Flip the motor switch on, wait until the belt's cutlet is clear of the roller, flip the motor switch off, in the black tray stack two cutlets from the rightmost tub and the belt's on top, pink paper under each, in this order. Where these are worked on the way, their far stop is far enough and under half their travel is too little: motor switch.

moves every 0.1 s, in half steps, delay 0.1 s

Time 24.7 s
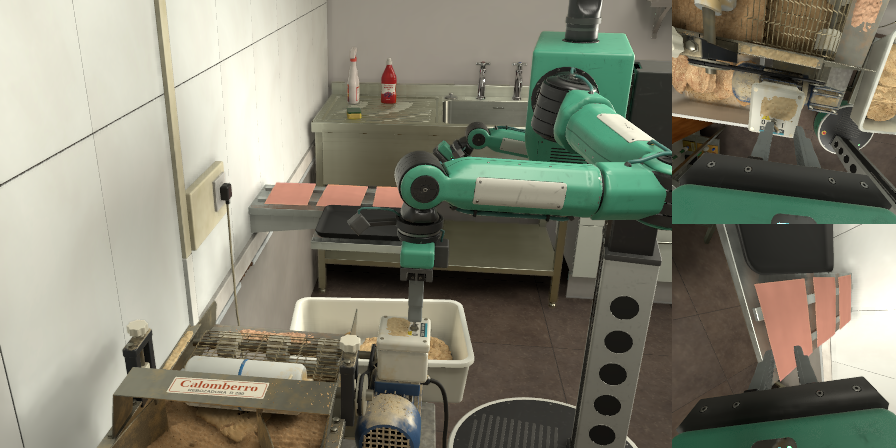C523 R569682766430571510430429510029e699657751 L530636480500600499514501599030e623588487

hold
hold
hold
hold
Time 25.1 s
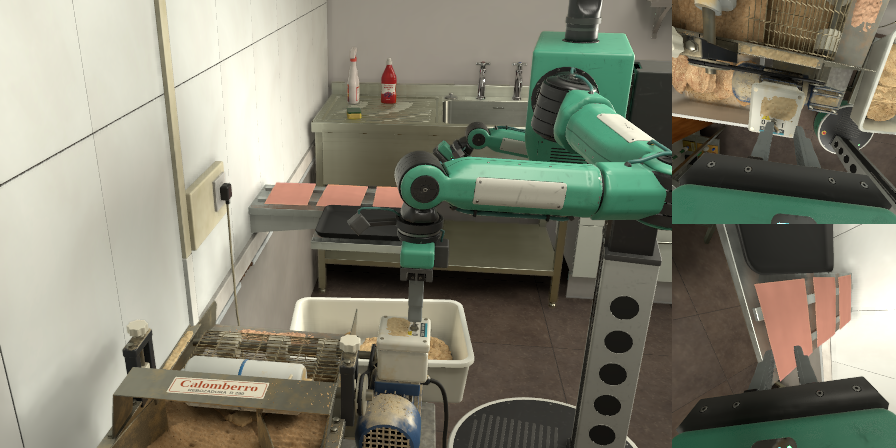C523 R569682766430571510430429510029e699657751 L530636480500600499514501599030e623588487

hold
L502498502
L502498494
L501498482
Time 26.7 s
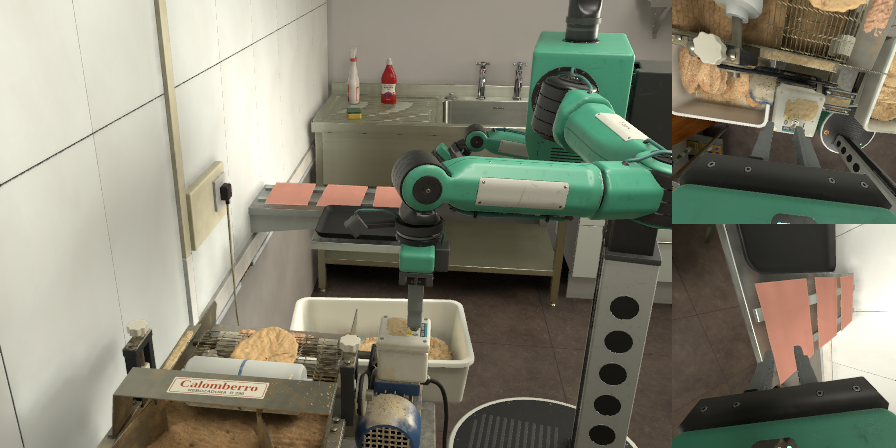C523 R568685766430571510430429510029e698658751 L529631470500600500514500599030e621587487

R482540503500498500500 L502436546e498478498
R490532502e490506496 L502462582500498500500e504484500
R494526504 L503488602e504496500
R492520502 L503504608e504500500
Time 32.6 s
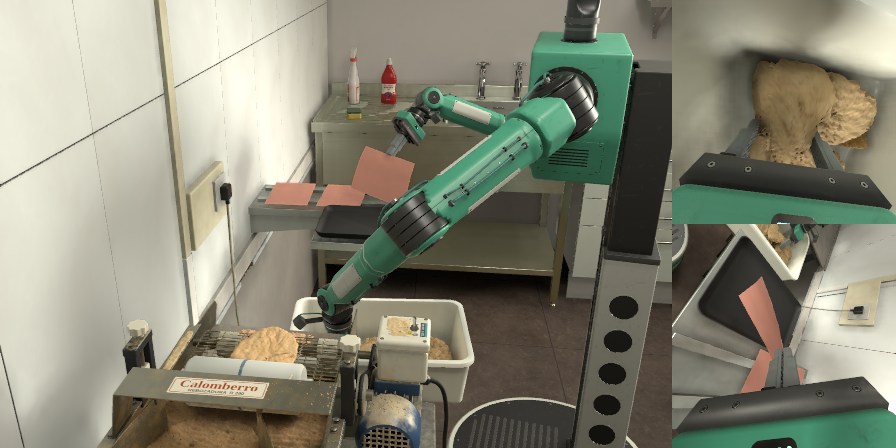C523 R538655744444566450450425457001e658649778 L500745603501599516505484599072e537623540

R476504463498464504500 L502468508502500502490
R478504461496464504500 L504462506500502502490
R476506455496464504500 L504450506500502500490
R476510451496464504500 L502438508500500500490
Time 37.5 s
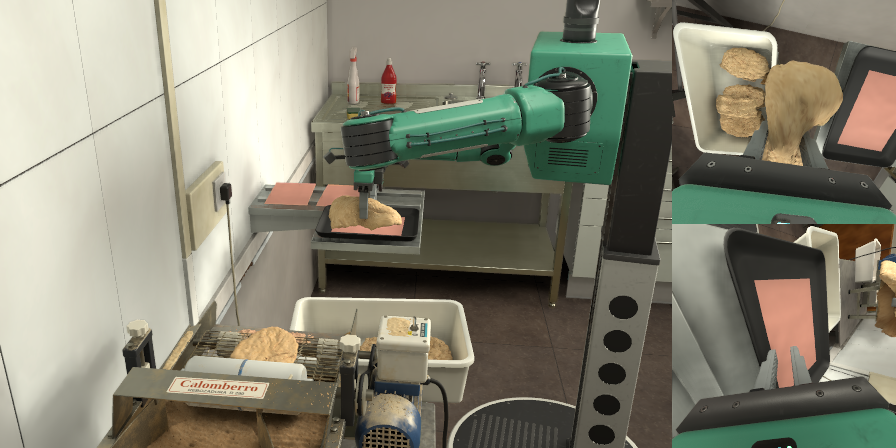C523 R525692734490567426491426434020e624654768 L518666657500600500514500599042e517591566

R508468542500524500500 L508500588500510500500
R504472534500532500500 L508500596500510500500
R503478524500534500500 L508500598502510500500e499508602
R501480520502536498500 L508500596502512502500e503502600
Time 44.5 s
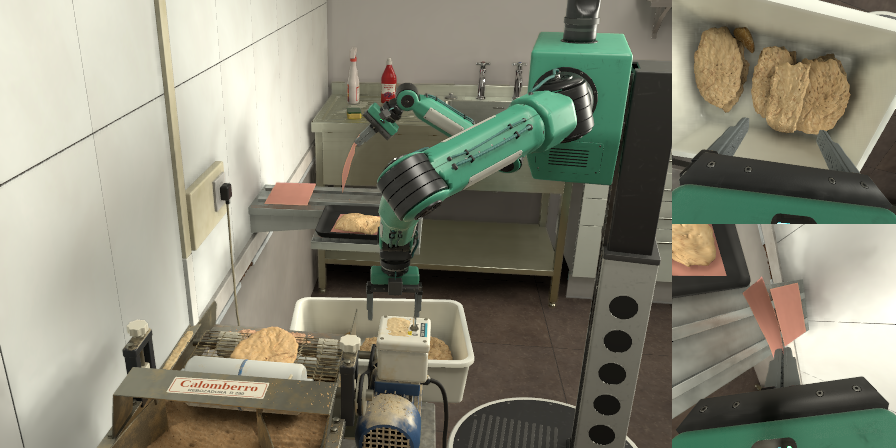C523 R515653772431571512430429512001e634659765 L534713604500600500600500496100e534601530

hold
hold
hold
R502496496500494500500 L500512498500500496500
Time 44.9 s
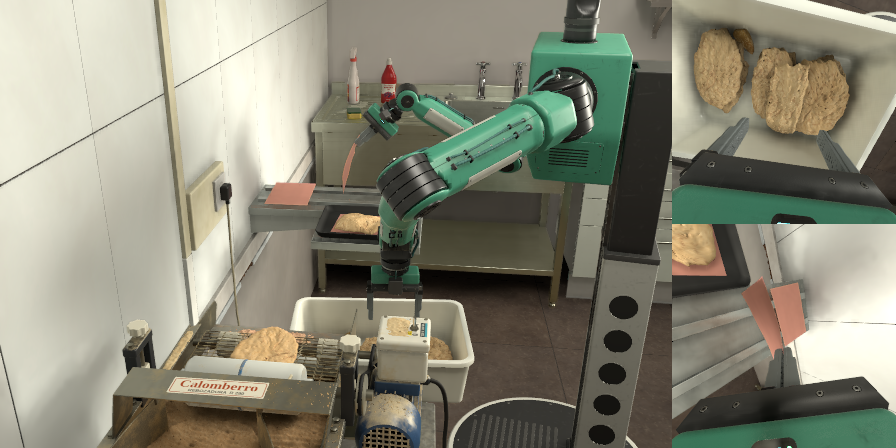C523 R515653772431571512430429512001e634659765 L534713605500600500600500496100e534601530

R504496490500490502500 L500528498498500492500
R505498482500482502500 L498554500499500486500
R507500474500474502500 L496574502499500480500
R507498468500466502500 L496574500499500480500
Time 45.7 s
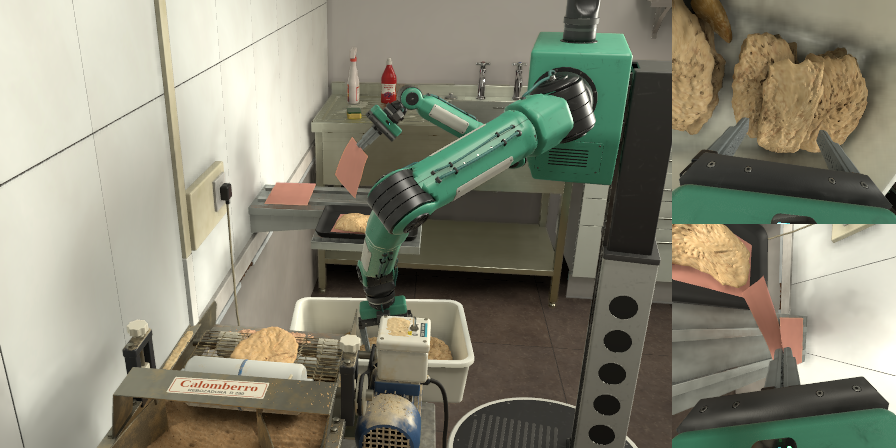C523 R516653761429569484432427487001e638657769 L533736605519598499598481496100e531613542

R512498462500464504500 L504526500500500500460
R512498462498462502500 L502514500500500500460
R512498464498462502500 L502502500502500500460
R512498464498464504500 L502496500502500500490
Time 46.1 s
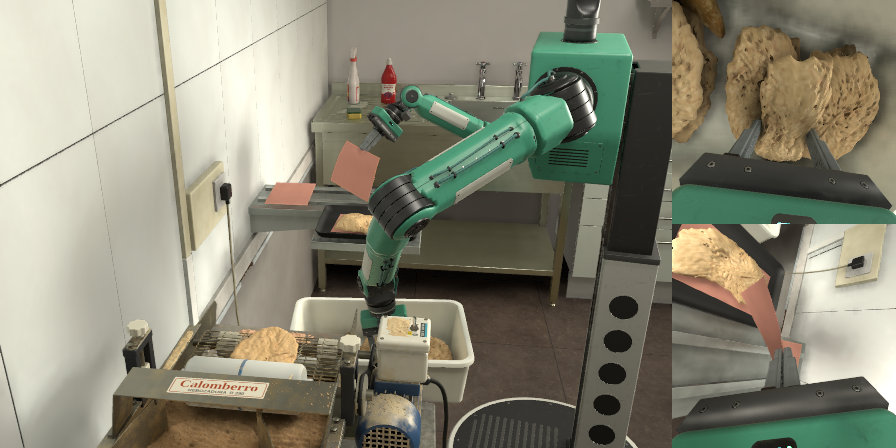C523 R519653753435568465440426469001e639655772 L533741605519598499598481497056e531616544

R512500462498464504500 L502496498500500500490
R510500460500462502500
R510500458500462502500 L500496500
R512502456498462502500 L500488500
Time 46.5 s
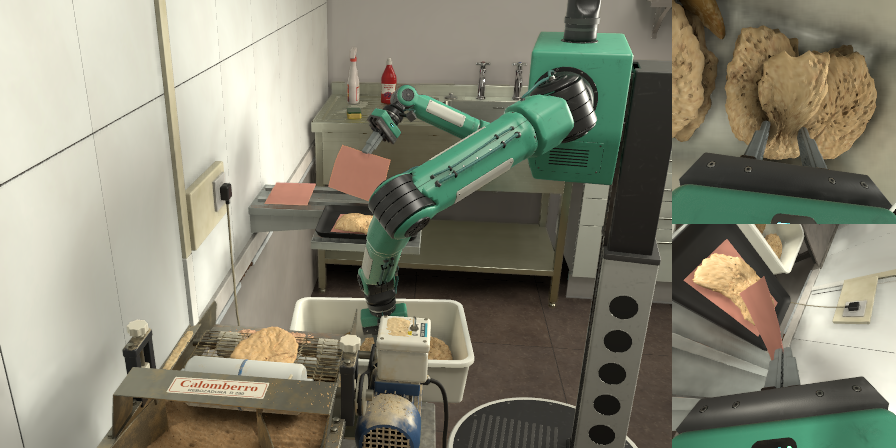C523 R521653745446566447452425455001e637653773 L534740605519598499598481496041e531616544

R512504456496464504500 L502476500
R510504454496464504500 L502460500500496502500
R510506448496464504500 L502446500500494502500
R509508442494464504500 L502432502500486502500
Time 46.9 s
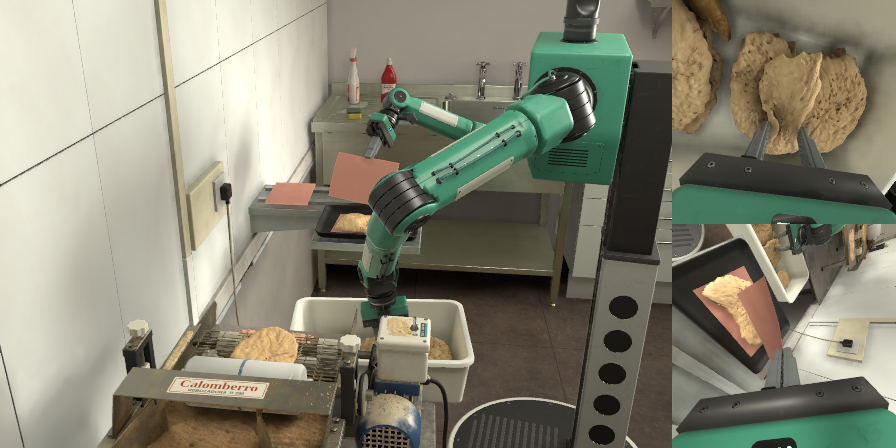C523 R523655735461563432468422446001e632653772 L533733605519598499598481498040e531613541

R505514436492464504500 L502416504498476502500e501454472
R501522426490464504500 L502404506498468504500
R498528422490466506500 L502400508498464504500
R500536448492474504500 L502402510496464504500
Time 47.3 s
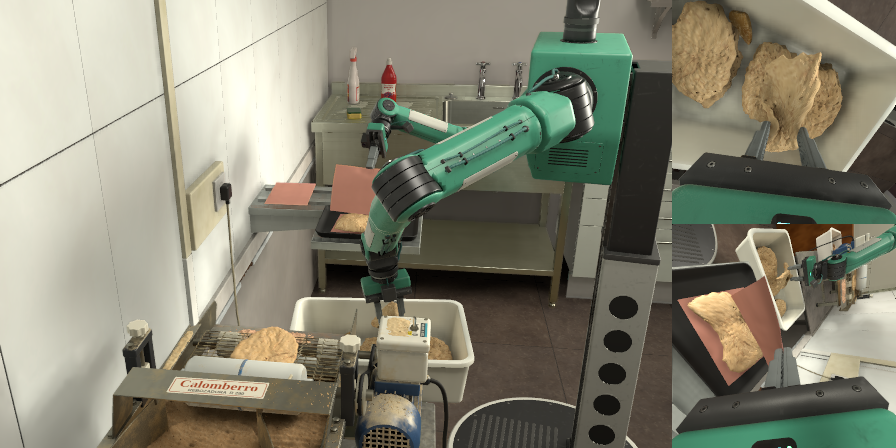C523 R523659720480557420486418445001e624655766 L533715606516599501597484517040e532604534

R505544480494484502500 L499402516496462506500
R507550518496492502500 L495408528496462506500e498464492
R510552540 L492414540498462504500e490468508
R510552548504500500500 L486424553498462504500e479474525
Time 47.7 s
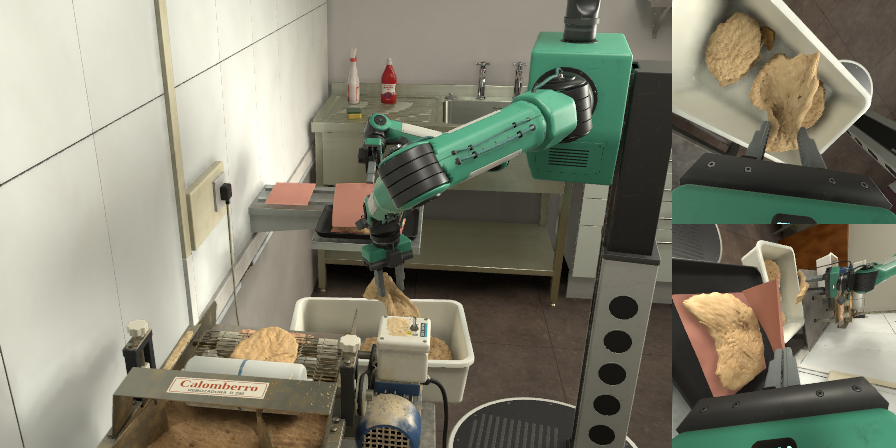C523 R523669718488553416493415448001e621657762 L532695610512599502589489544040e534595528

R508552544508500498500 L481432563496464504500
R506550538510500498500 L479434571496464504500
R507548532512500499500 L477438575498462506500
R507548526514500499500 L476440577498462506500
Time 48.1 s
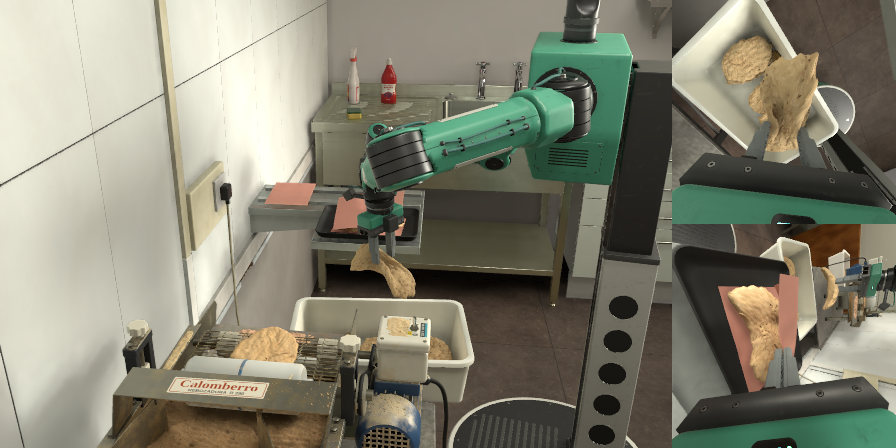C523 R525680727489557419492418443001e623656764 L527680625508600502573493568040e529590535

R507546524516500499500 L476440577498462504500
R505538520514500499500 L476438577498462504500
R505526514510500498519 L477438575496462506500e469472575
R504512506506500500500 L479442571496466506500e473470575
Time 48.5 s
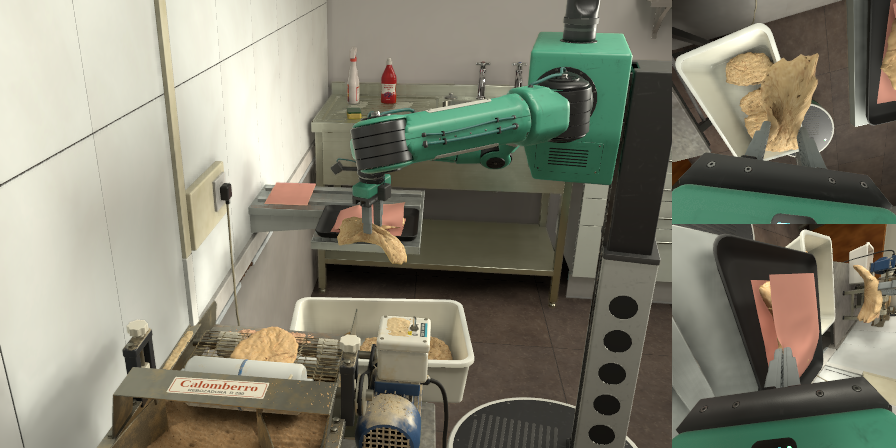C523 R525690732490565425491424435006e624656765 L522668642503600502551497586040e522587549

L481450563498470504500
L486462545500478504500
L493476526500486502500
L500488510
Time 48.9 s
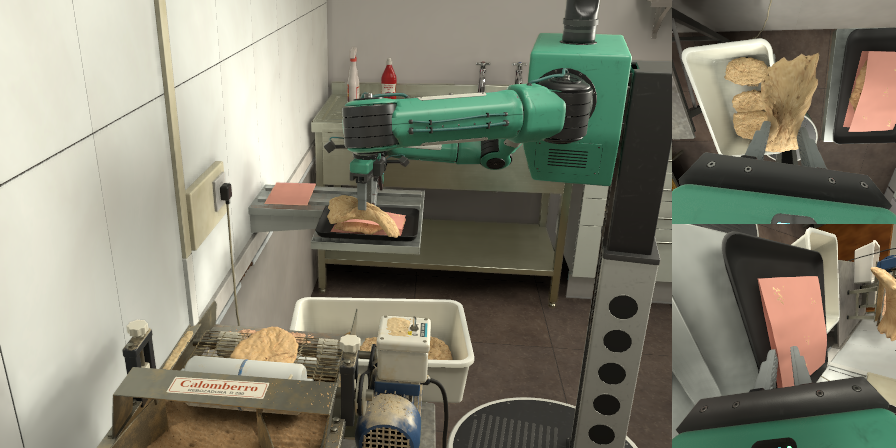C523 R526691733490567426491425434020e624656765 L518659654500600500533500595040e517582562

hold
hold
L500500498
hold
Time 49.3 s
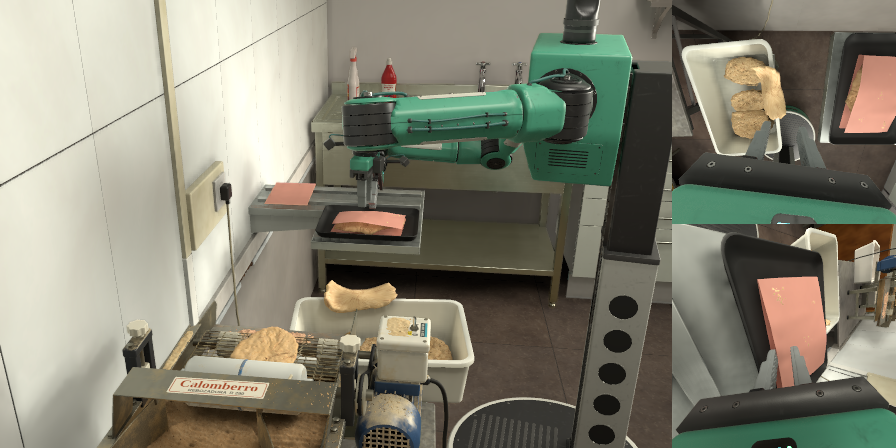C523 R526691733490567426491425434020e624656765 L518658655500600500531500595039e517581564

hold
hold
hold
hold
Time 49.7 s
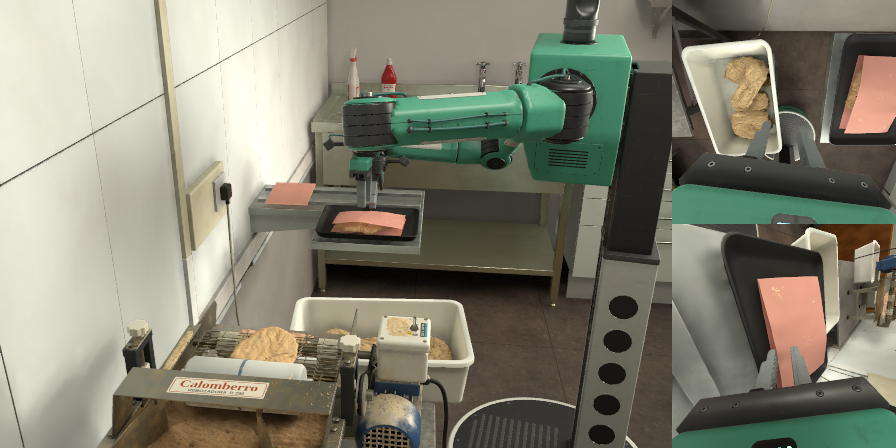C523 R526691733490567426491425434020e624656765 L517658655500600500531500595039e517582564

hold
hold
L500508492500502500540
L499520486500504500540
L495540474500508500540
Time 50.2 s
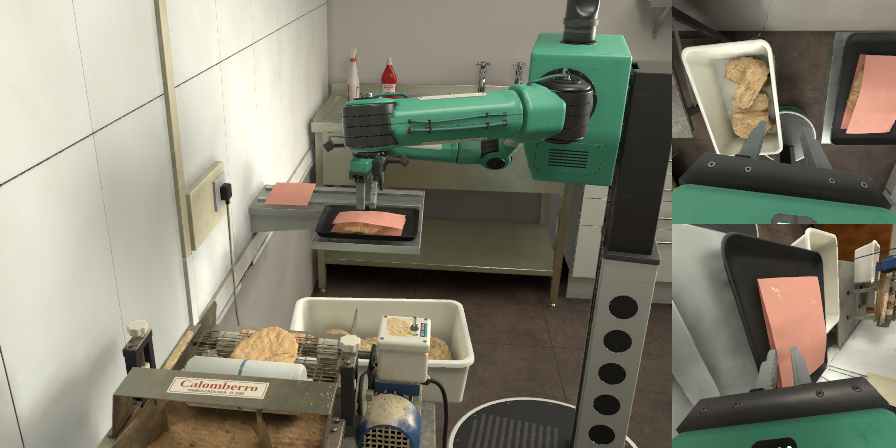C523 R526691733490567426491425434020e624656765 L517659654500600500532500595061e517582563

L494558462500510500529
L490572452500512500500
L488582447500516502500
L488584445500516502500
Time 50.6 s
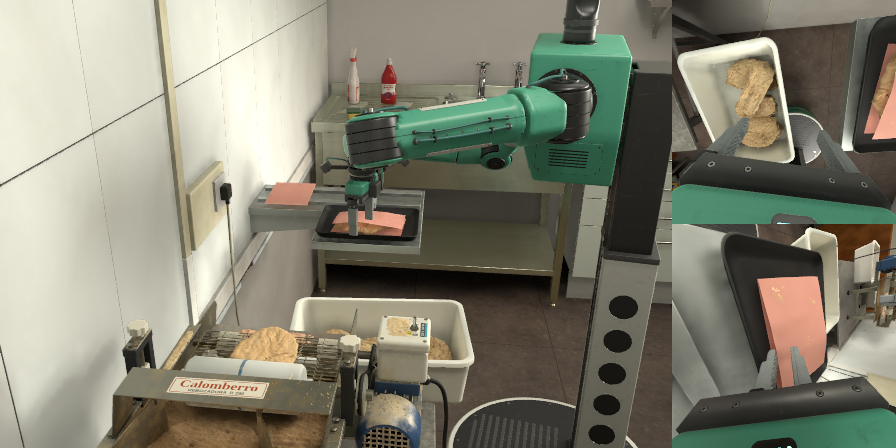C523 R526691733490567426491425434020e624656765 L515673646501600500540500592100e519588558

L490584446500516500500e513532473
L488582445500516500500e513530475
L488582447500516502500e513532479
L488584447500516502500e513534483
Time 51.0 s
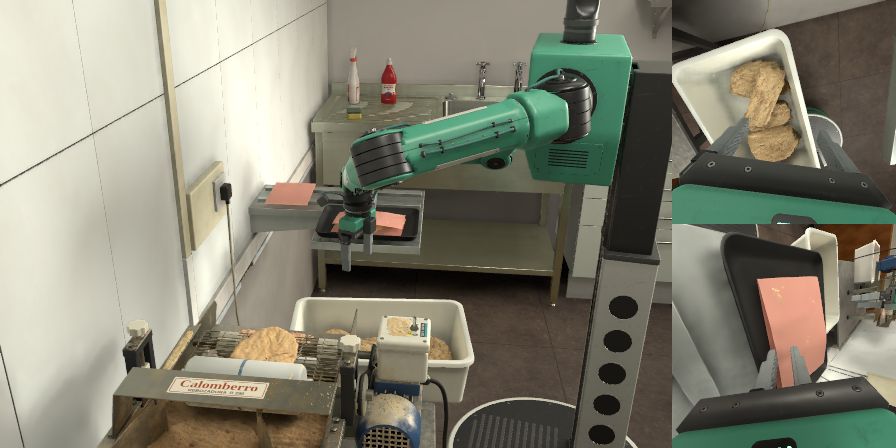C523 R526691733490567426491425434020e624656765 L512692634500600500551500586100e522595551

L488582447502516500500e513532485
L490576452500514500500
L492562458500512502500
L495544470500508502500
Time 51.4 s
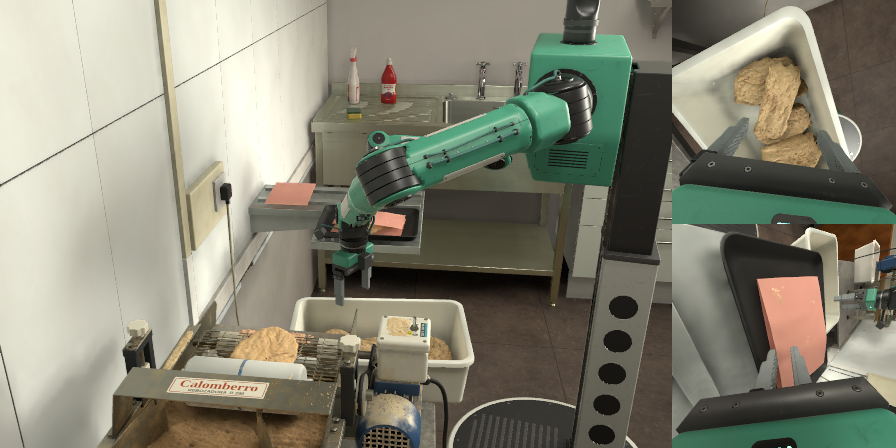C523 R526691733490567426491425434020e624657765 L510710623500600500561500579100e525602547

L499526482500504500500
L500512492500502500500
L500502498
hold
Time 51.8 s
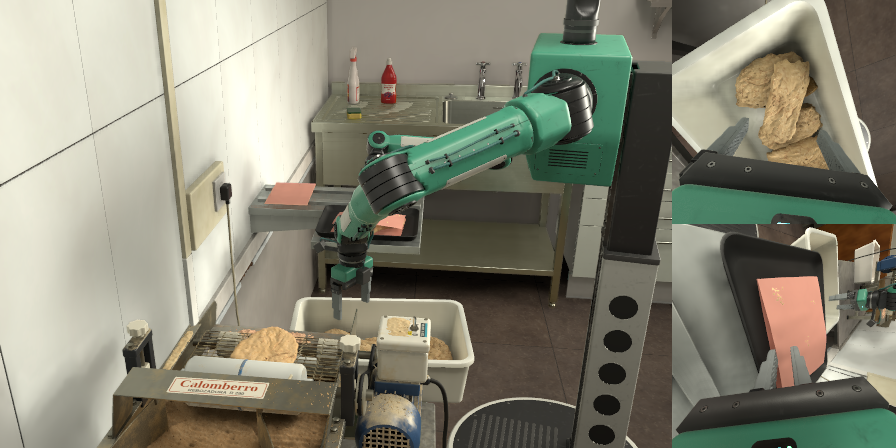C523 R526691733490567426491425434020e624656765 L509715619500600500563500577100e526605546

hold
L502508500
L502522500500498500500
L504544500500496500500
L504562500500494500500
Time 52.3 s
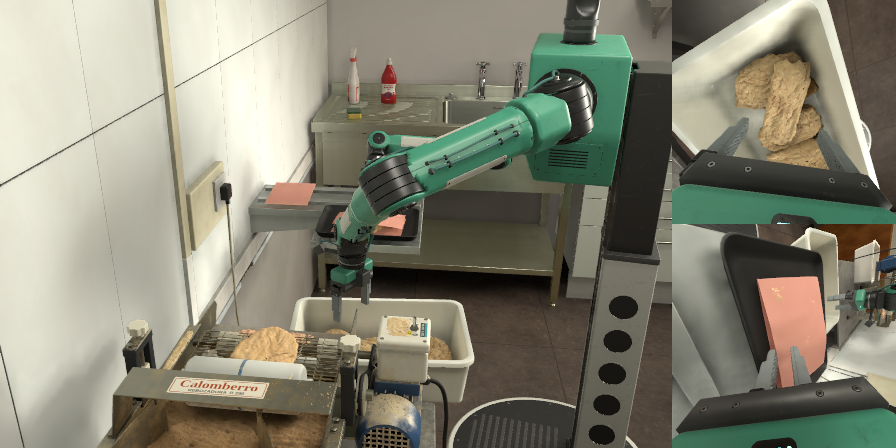C523 R526691733490567426491425434020e624656765 L509718620500600500563500578100e526607546

L504572498500492500500
L502574498500492502500e505542528
L502560498e503534528
L504544498500498500500e503528522
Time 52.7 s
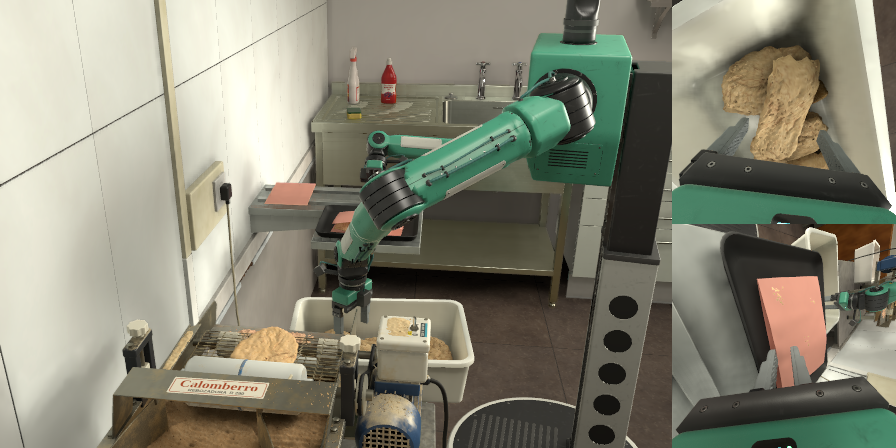C523 R526691733490567426491425434020e624656765 L509733620500600500558500581100e527616552

L502536498e503524518
L502534500e503524520
L502528500
L502522498
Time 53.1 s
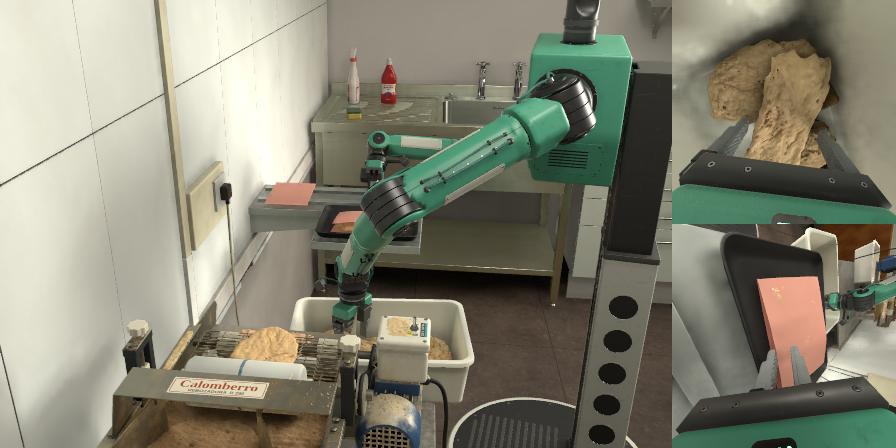C523 R526691733490567426491425434020e624657765 L509742620500600500558500582100e528621556

L502510500
hold
L502502498
L502502498502500500460
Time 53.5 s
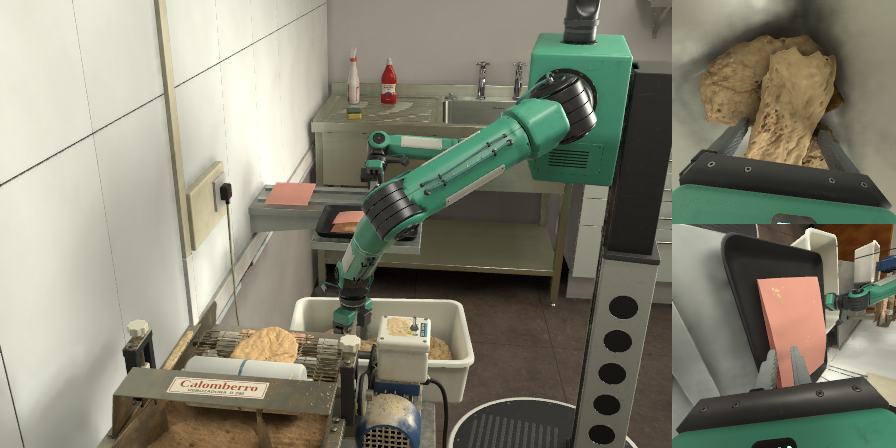C523 R526691733490567426491425434020e624656765 L509745620500600500558500582100e528623557

L502502498502500500460
L502500498500500500460
L502500500500500500490
L502500500500500500490
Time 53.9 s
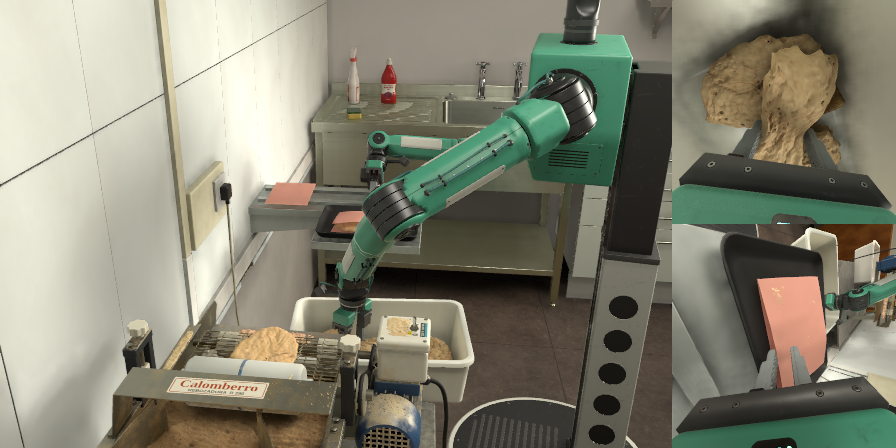C523 R526691733490567426491425434020e624656765 L509745619500600500557500582054e528623557

L502500498500500500490
L502500498500500500490
L502502498500500500490
L502502498500500500490
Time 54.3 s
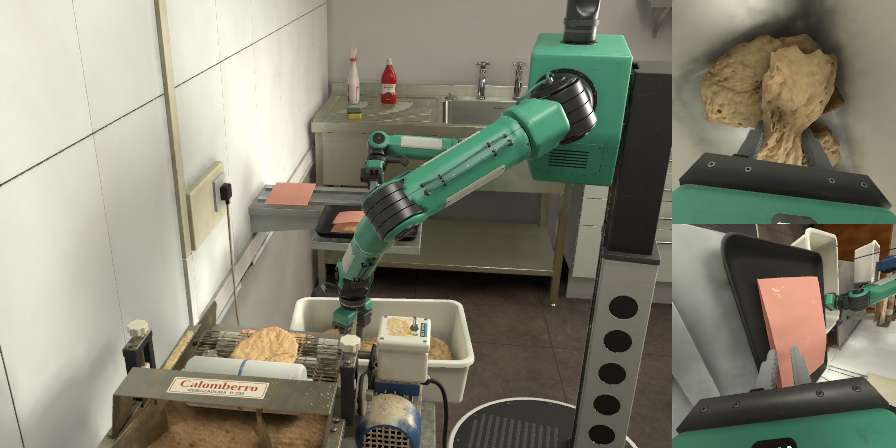C523 R526691733490567426491425434020e624656765 L509745620500600500557500582051e528623557

L504502498500500500490
L504500498500500500490
hold
L502502496500500500490
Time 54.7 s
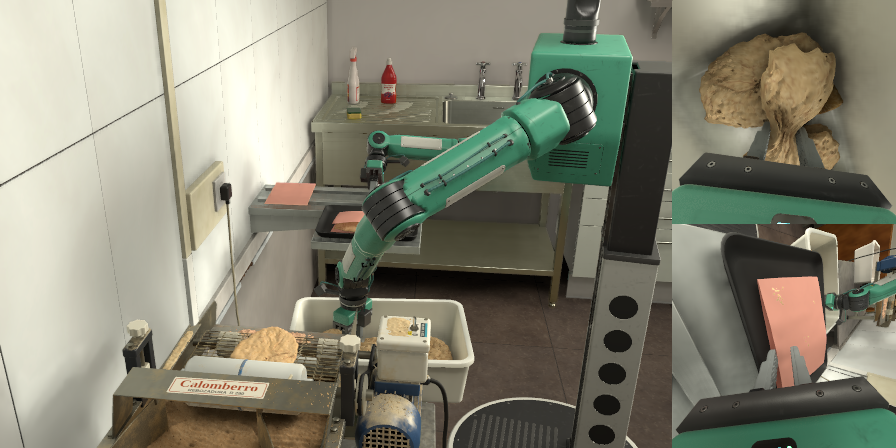C523 R526691733490567426491425434020e624656765 L509745620499600500558500582036e528623557

L502502496500500500490
L502500496498500500506
hold
hold
